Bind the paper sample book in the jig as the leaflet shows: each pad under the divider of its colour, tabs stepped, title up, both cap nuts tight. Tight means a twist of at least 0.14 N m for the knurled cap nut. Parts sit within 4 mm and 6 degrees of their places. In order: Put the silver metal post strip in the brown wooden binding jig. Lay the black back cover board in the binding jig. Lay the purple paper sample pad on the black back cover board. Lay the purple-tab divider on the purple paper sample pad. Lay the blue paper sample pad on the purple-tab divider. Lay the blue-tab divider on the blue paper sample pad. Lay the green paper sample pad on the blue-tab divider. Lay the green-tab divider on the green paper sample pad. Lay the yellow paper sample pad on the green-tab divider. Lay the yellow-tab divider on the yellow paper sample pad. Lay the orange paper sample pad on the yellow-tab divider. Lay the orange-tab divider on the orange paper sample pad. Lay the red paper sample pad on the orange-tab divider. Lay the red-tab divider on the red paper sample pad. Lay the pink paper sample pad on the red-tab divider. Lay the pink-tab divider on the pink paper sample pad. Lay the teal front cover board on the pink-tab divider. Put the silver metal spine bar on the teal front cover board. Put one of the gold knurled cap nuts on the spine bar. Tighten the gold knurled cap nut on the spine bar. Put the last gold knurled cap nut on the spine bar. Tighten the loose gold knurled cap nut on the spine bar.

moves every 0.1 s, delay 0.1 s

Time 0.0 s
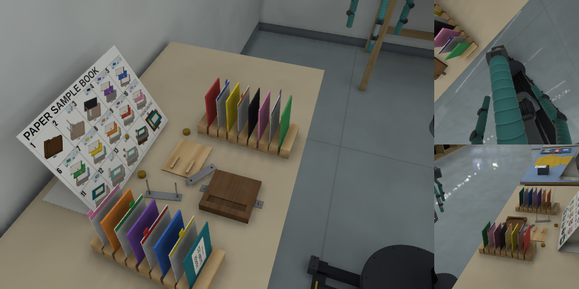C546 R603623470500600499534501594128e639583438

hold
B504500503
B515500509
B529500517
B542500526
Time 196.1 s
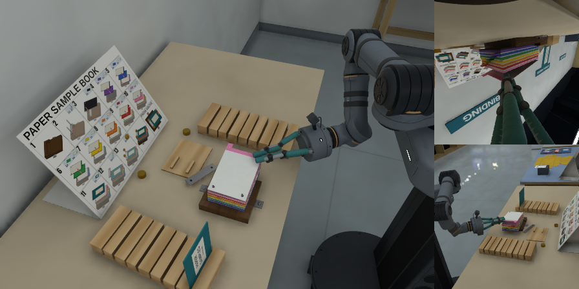C546 R527684416404508472527559424005e599630470

R498499500502500499500
R500499499502500499500
R500499499502500499500
R500499499502500500500
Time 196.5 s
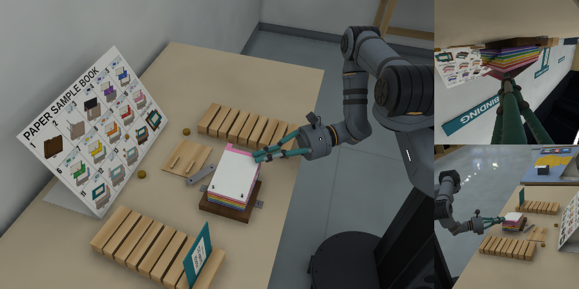C546 R527684416405510472528561426005e597628470

hold
hold
R500500500500500499510
hold
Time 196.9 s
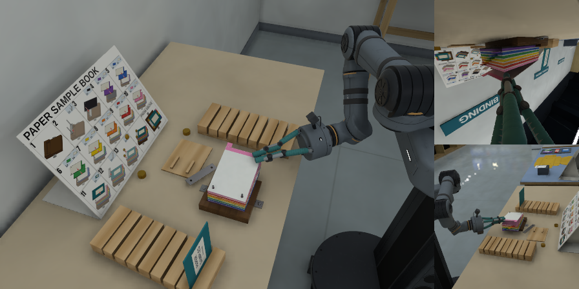C546 R527684416405510472528562427006e597627470

hold
hold
hold
hold
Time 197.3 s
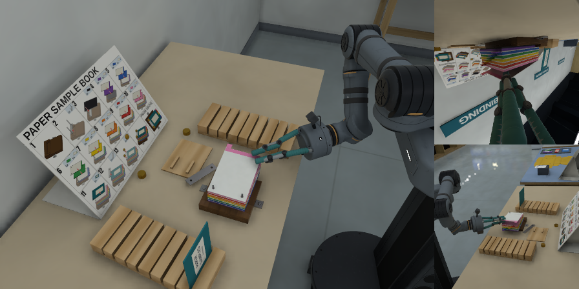C546 R527684416405511472529562427016e597627470

R504500505
R510500510
R516500514
R520497513501499500507
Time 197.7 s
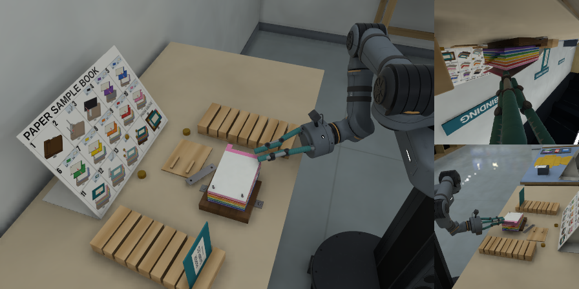C546 R530684419405511472529562427016e601626471

R519487508502498501500
R515476502504495501500
R507474492510489501500
R498477484515484502500
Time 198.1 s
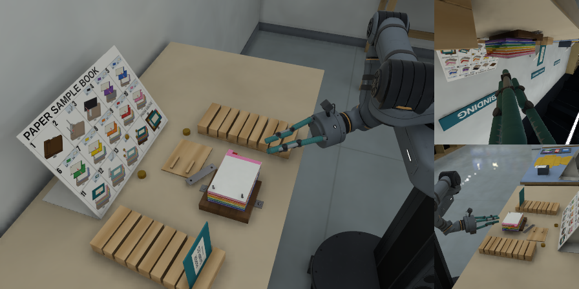C546 R537677421406512468531566431023e613619473

R488481475518482503500
R482484470519481503500
R480486468518481503500
R479486469518482504500
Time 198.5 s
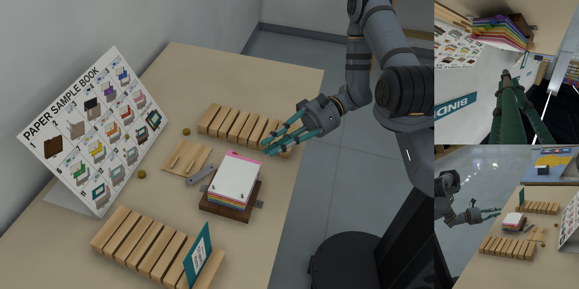C546 R532669411417521448545581462023e595600469

R480486469518482504500
R480486469518482504500
R480486470518482503500
R481486470518482503500
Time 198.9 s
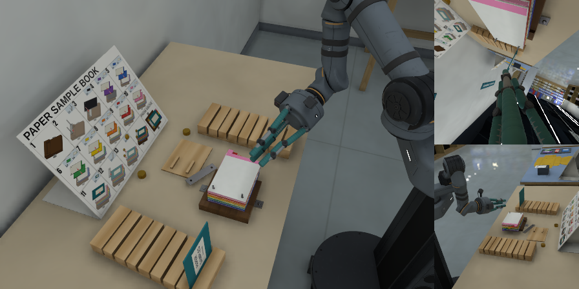C546 R523663397433534434546589499023e574582451

R481486471518482504500
R480486471518482504500
R480487471519482503500
R480487471519482503500
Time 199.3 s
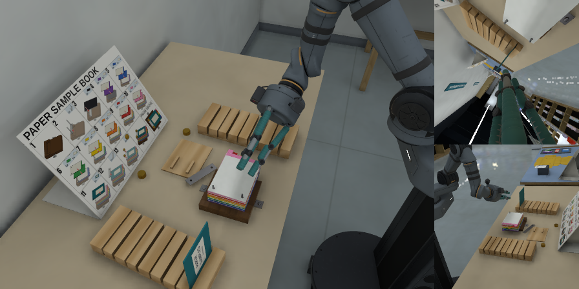C546 R515657384451551429537586536023e565566427

R480486472518482503500
R480486472518482503500
R479486473518483503500
R480487473518482504500
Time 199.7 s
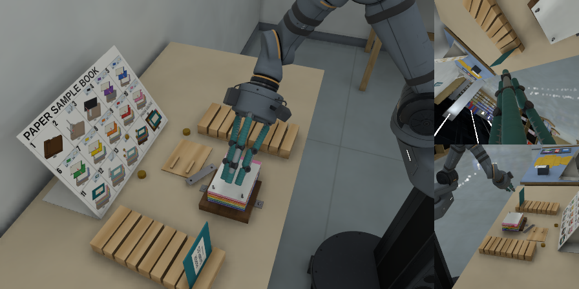C546 R506652372469569435520572567023e565557406

R481494474518482504500
R483503477517484503500
R486514481513487503500
R490521486509491502500
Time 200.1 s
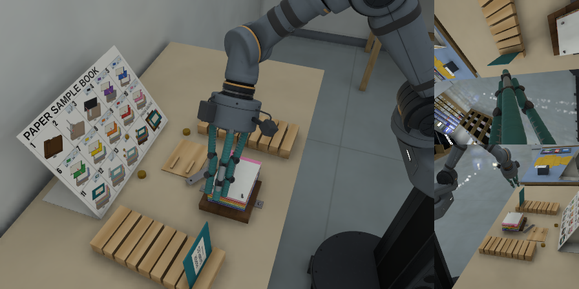C546 R498651361481583448497552585023e562556394

R495523491505496501500
R498519495
R500511499
hold
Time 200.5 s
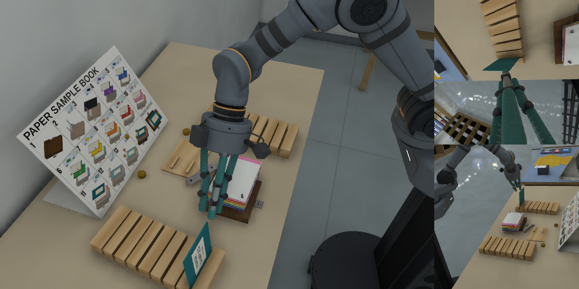C546 R496660357483586453491546588023e556560389

hold
R500500500
R500501499
R498507497
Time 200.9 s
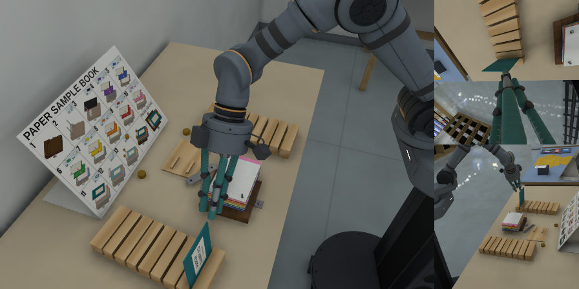C546 R496660357483586453491547588023e556561389

R496513495499499499500
R495517492
R496519491
R497517491
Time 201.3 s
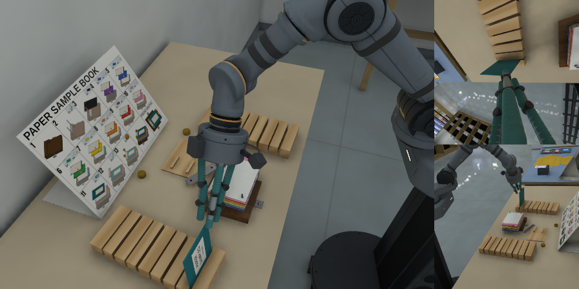C546 R495666355484586452491547588023e553564389

R498513492500500500477
R498507496
R498502499
hold
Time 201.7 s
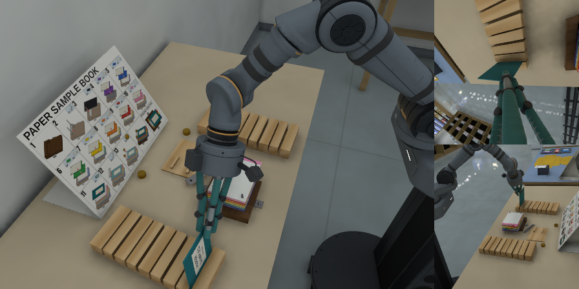C546 R494671352484586452491548588015e550568387

hold
hold
hold
hold
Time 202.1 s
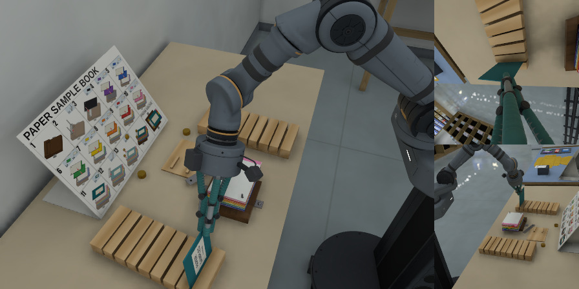C546 R494670352484586452491547588007e550568387

R500492500
R499483501
R499471503499501499500
R500465505497503499500
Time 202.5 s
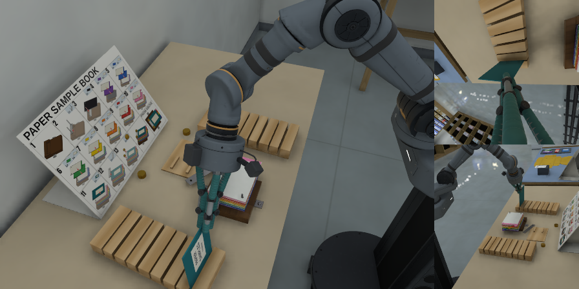C546 R493666353484586452491547588007e551566387

R504471511491507497500
R508482517485511494500
R511494525482514493500e501502530
R514503530481515492500e500507533
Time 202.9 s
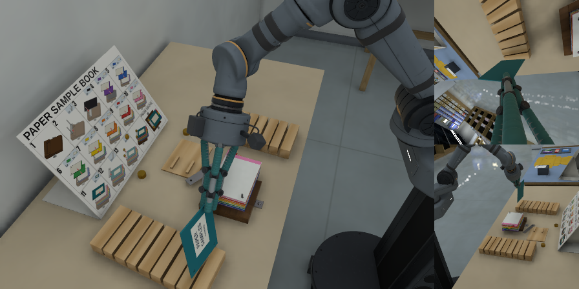C546 R496655358482579441505560580007e555561393

R516507530481515492500e497509537
R516507530482515492500
R515507532482515492500
R516506532482515492500
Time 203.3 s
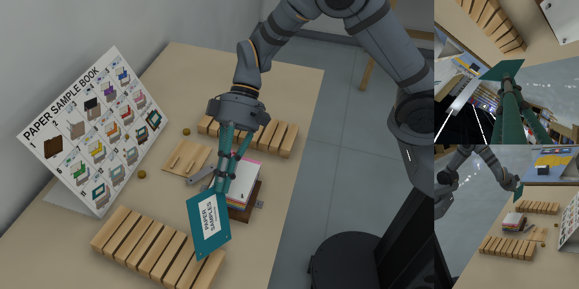C546 R502657371474563427529578556007e555564409

R515505531481515493500
R515506531481515493500
R515506531482515492500
R515506532482514492500
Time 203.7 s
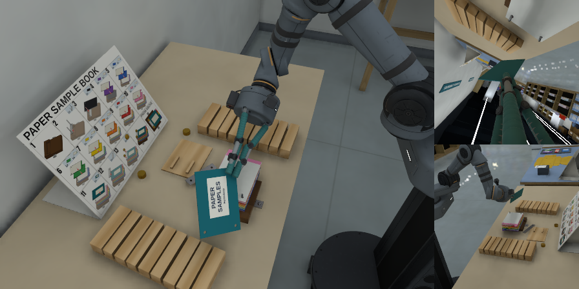C546 R508659385461544419547585524007e554571428

R515506532482514493500
R515507532482515493500
R515506532482515492500
R515506531482515492500
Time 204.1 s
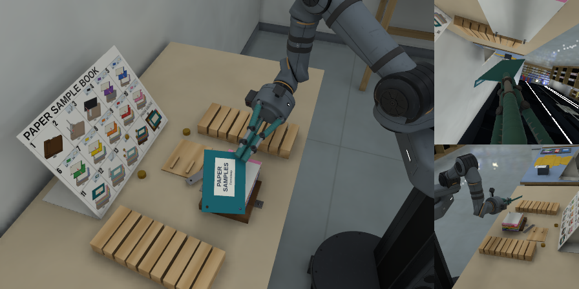C546 R515662399446527420558581488007e559583449

R514507531482515493500
R514509530482514493500
R512514527483514493500
R510518522484513493500
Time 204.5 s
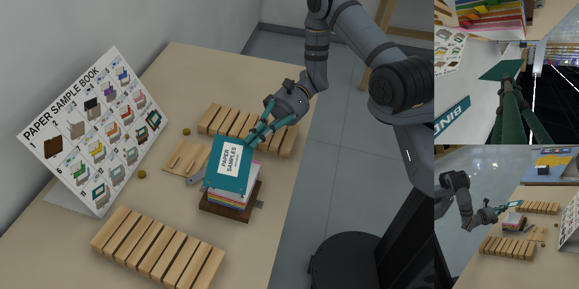C546 R521666413431512428559566454007e569596468

R507520515488510495500
R504520510493507496500
R501519505497503497500
R500516502499501499500
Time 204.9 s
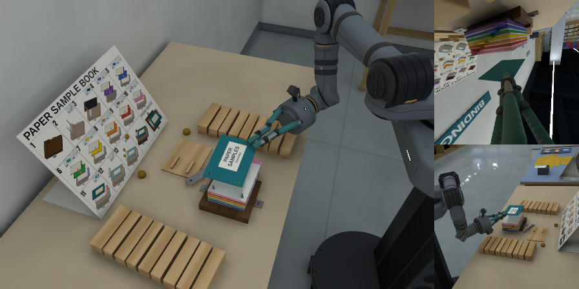C546 R524674419423506437556553436007e577611478

R500509500
hold
hold
hold
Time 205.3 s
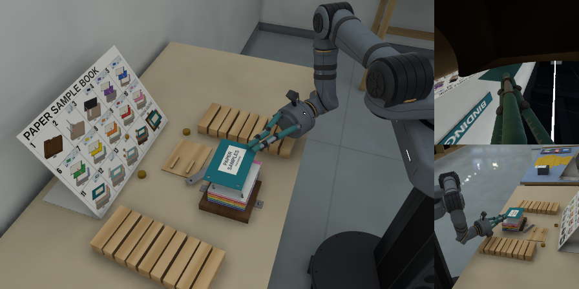C546 R523678419422506437556553436007e578616478

hold
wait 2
R503504499
R505509498
R507512498
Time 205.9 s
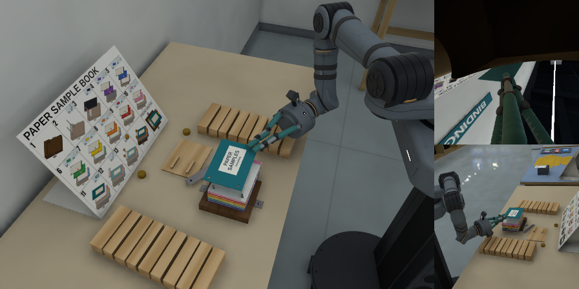C546 R524678419423506437556553436007e578616479

R507513498502500499500
R505512498503500499500
R501508499503500498500
R500504500503500498500
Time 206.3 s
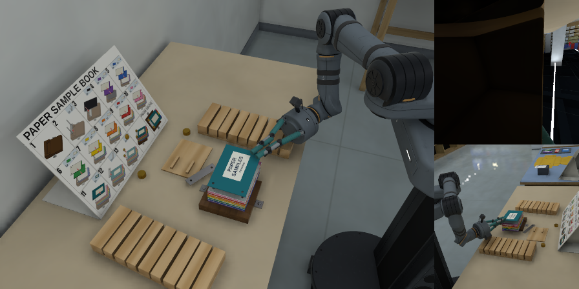C546 R527683418422507438556554437007e581621480

R499502500504500498500
R499502500504500499500
R498502499504500499500
R500500500500500500500
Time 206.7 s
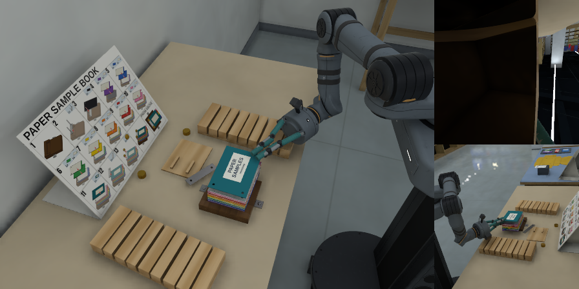C546 R527684418422509438556555438007e581620479

hold
hold
hold
R500500500
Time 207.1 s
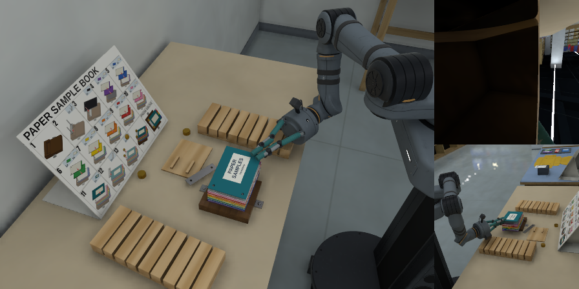C546 R527684418422509438556555438007e581620479

R500501501499500500500
R500502502498500501500
hold
R499501501
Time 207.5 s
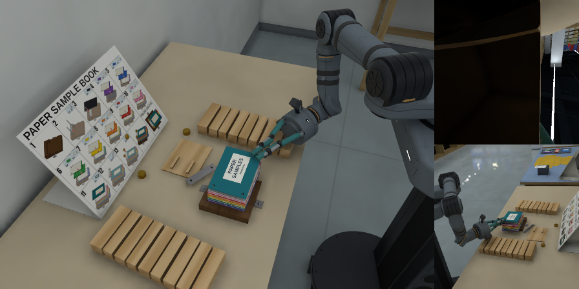C546 R527684418423508437556554437007e581622480

R499500500
R499500499
hold
R501500499
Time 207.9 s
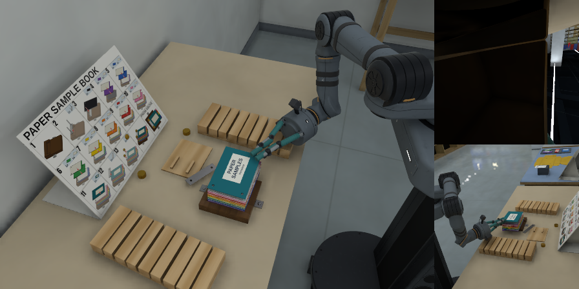C546 R526684418423508437556554437007e580622479

R501500499501501500500
R502500499
hold
R501500502
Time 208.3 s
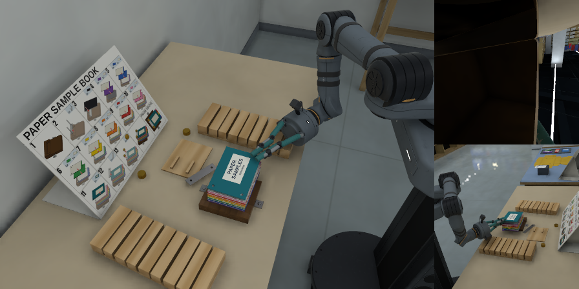C546 R527685418422508438556555437007e581622479

hold
R500500502
R499499502501500499500
R498499501503500498500
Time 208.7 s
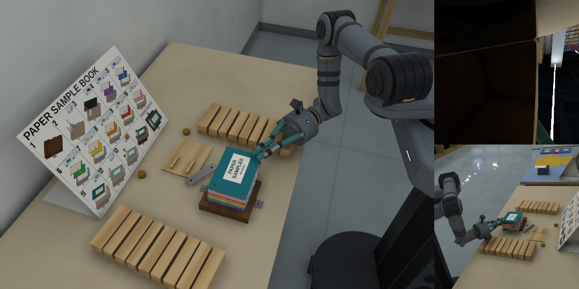C546 R527685418422508438556554437007e581622480

R498500500
R499500499502501500500
R500500499
R500500499
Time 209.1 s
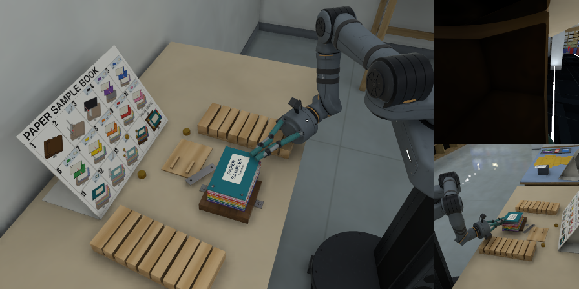C546 R526684418423511438557556439007e580619479

R501500499501500499500
R502500500
hold
R502500501
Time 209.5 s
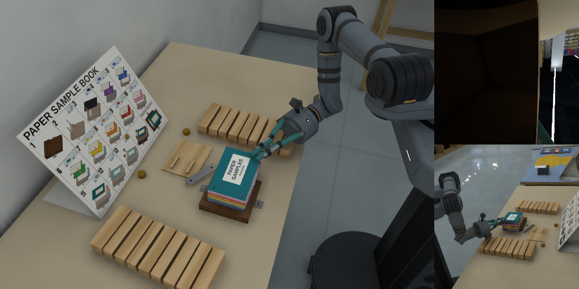C546 R526684418422513438557556440007e581618479

R501500502
R500500502
R499500502501500500500
hold
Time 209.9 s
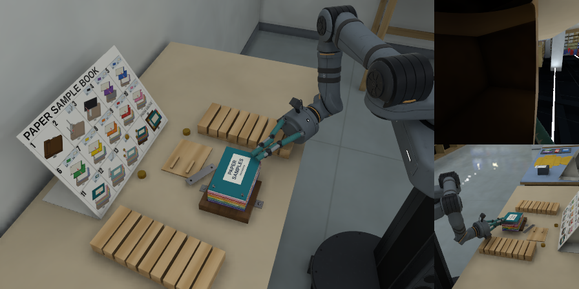C546 R527684418423512438557556440007e581618479

R499499501502501500500
R499499500503501499500
R500499499
hold
